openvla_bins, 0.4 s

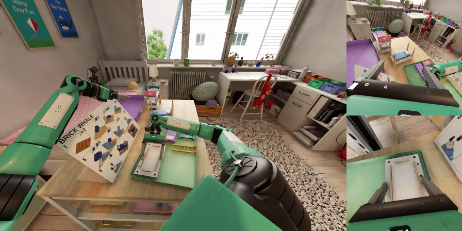R -121 226 655, -12 98 -19, -99 -9 14, 96. L -286 -113 643, 55 1 84, 78 34 -52, 110. Base. Head -45 34. Camera 581, 0 -83 -55

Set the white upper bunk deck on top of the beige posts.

128 128 128 127 127 128 172 128 128 128 128 128 128 255 128 128 128 128 128
